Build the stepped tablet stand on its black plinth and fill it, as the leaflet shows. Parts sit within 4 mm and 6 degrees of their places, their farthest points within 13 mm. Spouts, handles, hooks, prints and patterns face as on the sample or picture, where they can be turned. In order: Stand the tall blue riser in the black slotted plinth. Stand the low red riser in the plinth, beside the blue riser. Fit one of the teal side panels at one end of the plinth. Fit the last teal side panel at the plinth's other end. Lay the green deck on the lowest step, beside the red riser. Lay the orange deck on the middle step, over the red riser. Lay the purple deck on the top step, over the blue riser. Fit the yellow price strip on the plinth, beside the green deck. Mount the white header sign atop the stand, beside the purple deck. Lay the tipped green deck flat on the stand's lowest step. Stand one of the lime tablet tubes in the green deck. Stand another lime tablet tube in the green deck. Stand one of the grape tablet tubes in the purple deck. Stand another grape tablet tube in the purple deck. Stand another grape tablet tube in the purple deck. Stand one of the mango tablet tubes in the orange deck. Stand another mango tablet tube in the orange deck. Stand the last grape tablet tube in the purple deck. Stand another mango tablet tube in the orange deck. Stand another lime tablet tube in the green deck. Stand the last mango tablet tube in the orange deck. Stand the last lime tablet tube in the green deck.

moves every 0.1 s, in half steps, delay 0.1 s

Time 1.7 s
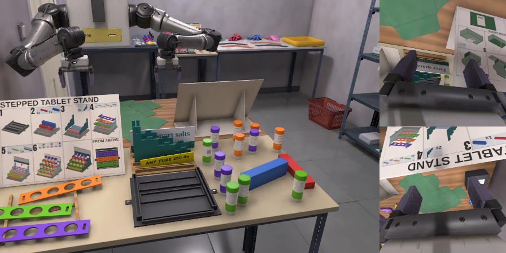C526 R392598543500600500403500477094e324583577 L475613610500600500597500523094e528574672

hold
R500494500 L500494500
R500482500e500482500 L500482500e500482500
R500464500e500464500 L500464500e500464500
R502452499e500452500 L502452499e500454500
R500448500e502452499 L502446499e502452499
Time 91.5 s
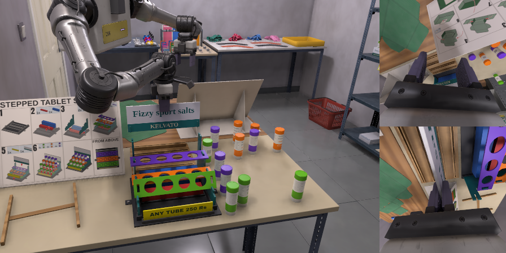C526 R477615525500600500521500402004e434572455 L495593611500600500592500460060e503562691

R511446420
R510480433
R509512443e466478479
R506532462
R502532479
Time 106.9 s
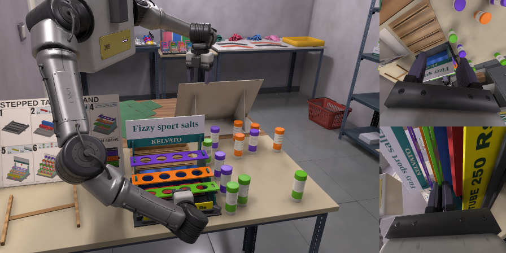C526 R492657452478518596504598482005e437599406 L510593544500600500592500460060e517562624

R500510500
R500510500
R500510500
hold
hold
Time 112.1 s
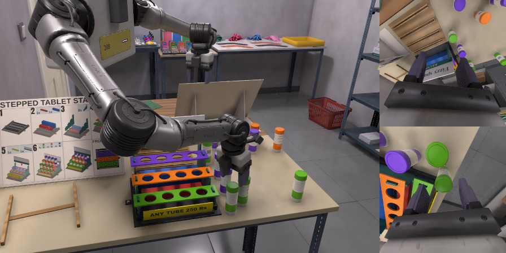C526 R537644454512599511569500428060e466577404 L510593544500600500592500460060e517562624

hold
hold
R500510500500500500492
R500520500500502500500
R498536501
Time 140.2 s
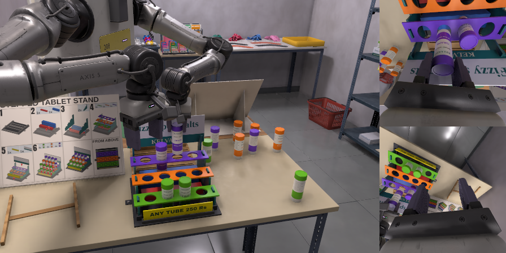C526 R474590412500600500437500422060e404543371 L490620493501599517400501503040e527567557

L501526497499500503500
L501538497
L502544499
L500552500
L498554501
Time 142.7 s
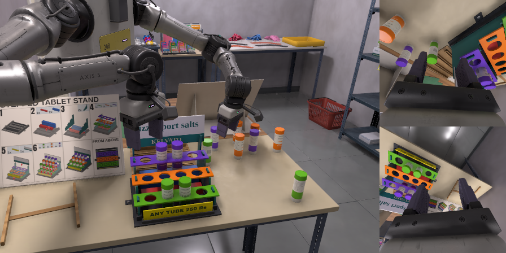C526 R474590412500600500437500422060e404543371 L538630510486599510442500419059e529568583

L592534585500430500500
L586532589501430497500
L578532597501430497500
L574532600500432500500
L564530600500438500500
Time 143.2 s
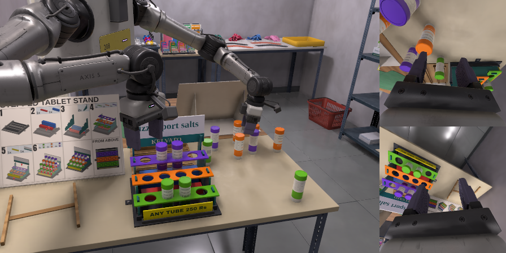C526 R474590412500600500437500422060e404543371 L561639534483599499503500400059e525571598

L553526592500444500500
L538518569500460500500
L522512543502476499500
L510506518502488499500
hold
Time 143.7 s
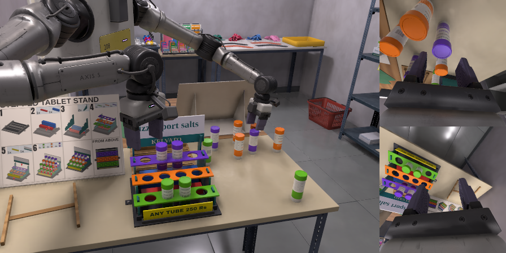C526 R474590412500600500437500422060e404543371 L571644552484599493541500409059e521572607

L500498500
hold
L500500500
hold
L499510498499502498493
L498528501499504498500
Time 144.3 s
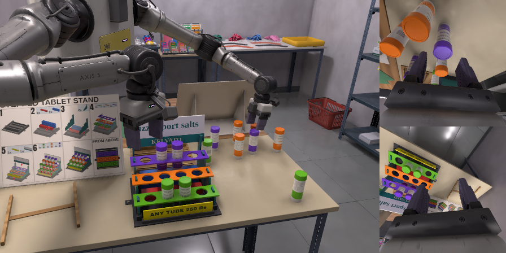C526 R474590412500600500437500422060e404543371 L571644553484599493541500409059e521572607

L497544502
L498548501500502500500
L500536500500502500483e501510484
L500516500500500500500
hold
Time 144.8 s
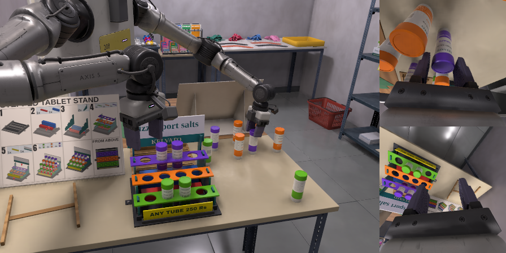C526 R474590412500600500437500422060e404543371 L571654553485599493539500408044e520576604

L500500500
L500492500
L500478500500500500494
L501458494500502500500
L503442486500506500500
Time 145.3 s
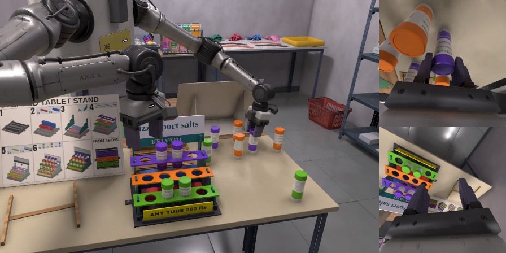C526 R474590412500600500437500422060e404543371 L571652553485599493539500408040e521575605

L501440463500514500500
L497450432500526500500
L491462402500538500500
L485466386500546500500
L477464385500552500500
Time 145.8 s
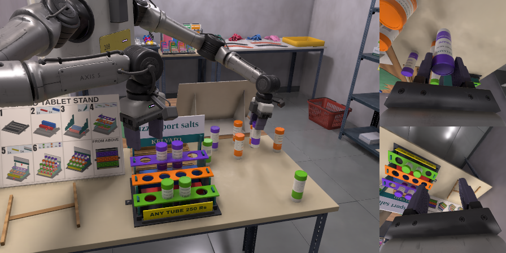C526 R474590412500600500437500422060e404543371 L570639540484599496522500402040e525570599

L466464387500556500500e521482418
L454462394500560500500
L441460400500562500500
L427458412500564500500
L415458422500564500500
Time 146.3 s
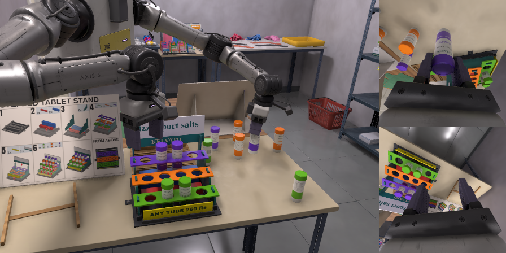C526 R474590412500600500437500422060e404543371 L560629511484599505470500405040e530567579

L406458438500564500500
L397460452501562502500
L388460468501560502500
L383464481500558500500e504488485
L385466492498554501500e505486489
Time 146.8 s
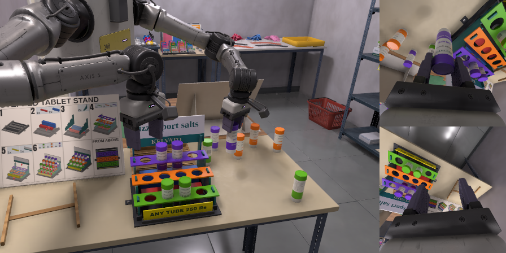C526 R474590412500600500437500422060e404543371 L534619495490599513422501437040e531564570

L392470502499546503500
L405488507501538502500
L421512508501532502500
L442530508501522502500
L467534505500512500500
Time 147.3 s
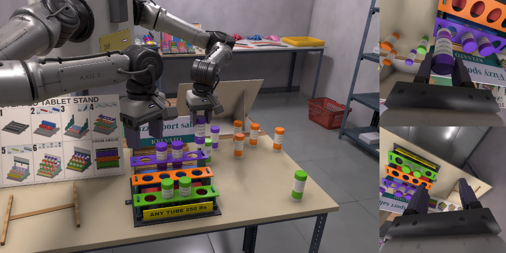C526 R474590412500600500437500422060e404543371 L508614495496599516404500473040e531563567

L487526502
hold
L500502500
hold
hold
L503512501501510502500
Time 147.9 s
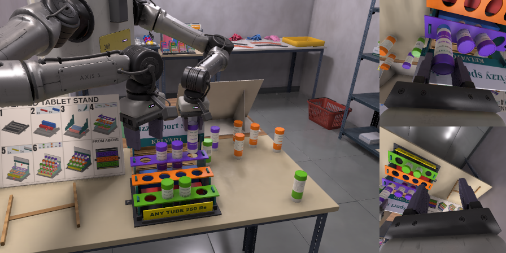C526 R474590412500600500437500422060e404543371 L503620496497599516402500479040e529566566

L506526501501518502500
L504538499
L502546499500504500500
L500554500
L500554500
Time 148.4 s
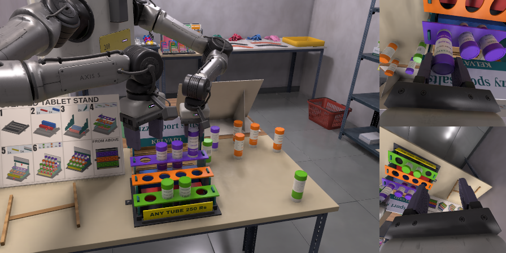C526 R474590412500600500437500422060e404543371 L504627496497599517401500487040e528569565

L500546500
L500534500500500500510
L500518500500500500506
hold
hold
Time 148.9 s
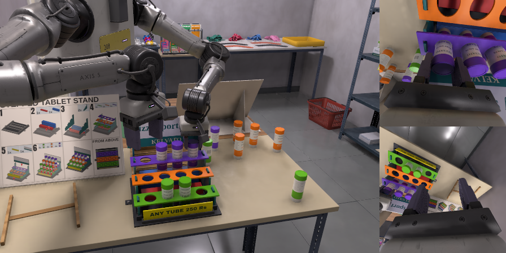C526 R474590412500600500437500422060e404543371 L504637496497598517401499487040e526574565

L500498500
L500484500
L502468499
L506448501500498500500
L515434504500494500513
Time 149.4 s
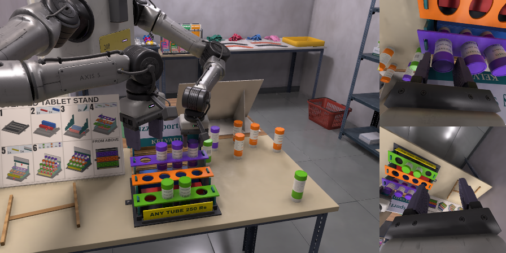C526 R474590412500600500437500422060e404543371 L504635496497598517401500487046e526572565

L534448511500486500500
L557472519500476500500
L580498532500462500500
L598516544500452500500
L600530557500448500500
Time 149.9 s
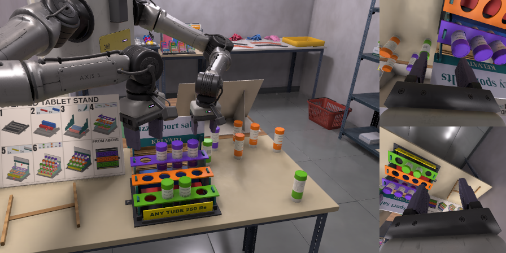C526 R474590412500600500437500422060e404543371 L516624500495599516405500469059e530566572

L596534565500448500500
L590540574500446500500
L581544583500446500500
L572544591501448497500
L563542595501450497500
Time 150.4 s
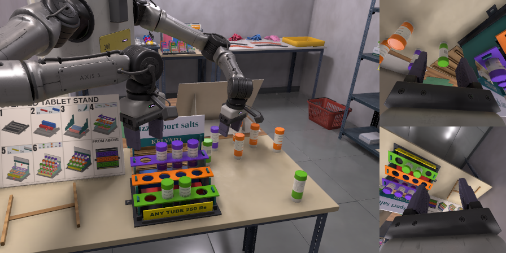C526 R474590412500600500437500422060e404543371 L540634518487598512431499428059e528568590

L552538593500452500500
L540534587500458500500
L528526566500470500500
L516516540500482500500
L507506517
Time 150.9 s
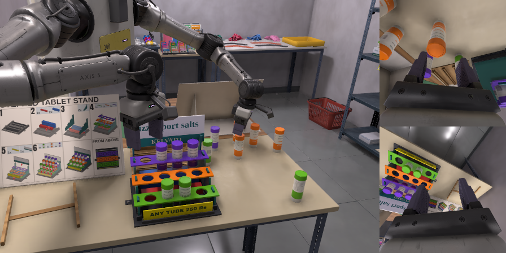C526 R474590412500600500437500422060e404543371 L553643541484598506464500407059e523570605

hold
L500500500
hold
L500504500500500500493
L497520499501498497500
L496536498
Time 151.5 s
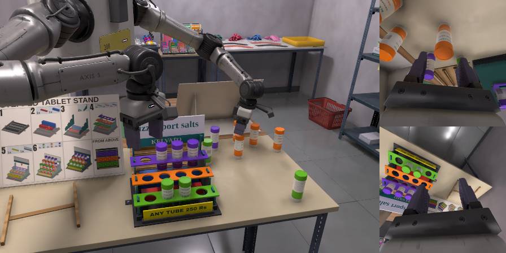C526 R474590412500600500437500422060e404543371 L554645543484599505467500405059e522571606

L496546498
L500542500500500500483
L501528502
hold
hold
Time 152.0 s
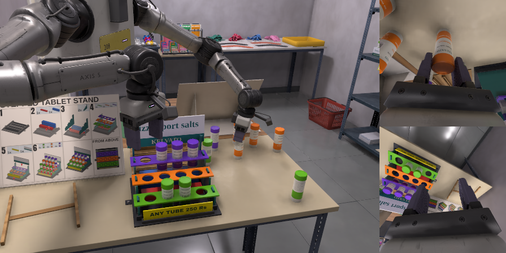C526 R474590412500600500437500422060e404543371 L554654543484599505468500405041e521575603

L500502500
L500490500500500500494
L499474498
L497448492499502498500e512472514
L494432480500506500500
L480430453500512500500
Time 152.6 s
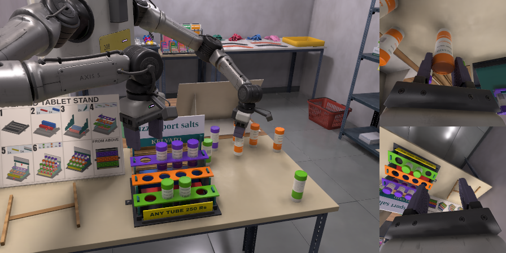C526 R474590412500600500437500422060e404543371 L553646542485599505467500406040e522572605

L466436426500518500500
L457440409500522500500
L453438406501524502500
L448436410500526500500
L443434413500526500500
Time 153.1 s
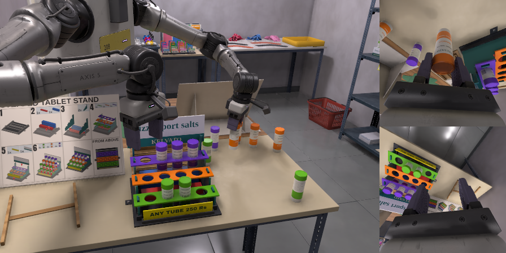C526 R474590412500600500437500422060e404543371 L543629521486599509450501413040e527568596

L439434415500526500500
L437432419500526500500e516476428
L432434423501526502500e513474428
L429434428501526502500e509476426
L430442434498524501500e505482429
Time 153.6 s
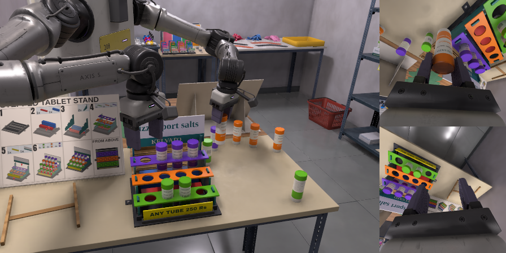C526 R474590412500600500437500422060e404543371 L526612500489599512431501428040e531562578

L430454441498522501500e500486432
L422476442500524500500
L410494440500528500500
L408512444500528500500
L411524452500526500500
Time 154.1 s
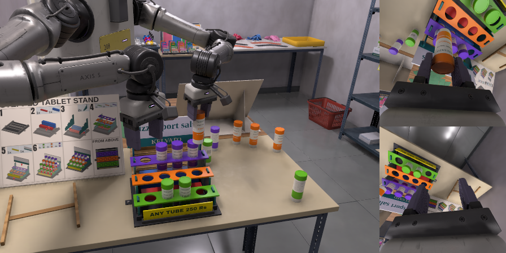C526 R474590412500600500437500422060e404543371 L505604484492599514416501446040e531560558

L407538457500524500500
L401550459500526500500
L397554464501526502500
L400554467498526501500
L410552475498522501500
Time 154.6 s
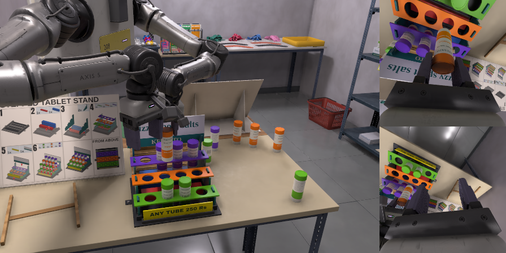C526 R474590412500600500437500422060e404543371 L479616473495598517405501467040e521567539

L425548483500516500500
L454540490500510500500
L479532495
L496518501500502500500
L500506500
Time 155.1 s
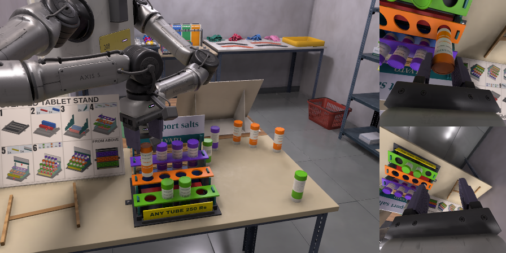C526 R474590412500600500437500422060e404543371 L466627469497599517403501478040e512574530

hold
hold
L503506501498500501500
L504518502
L502534503
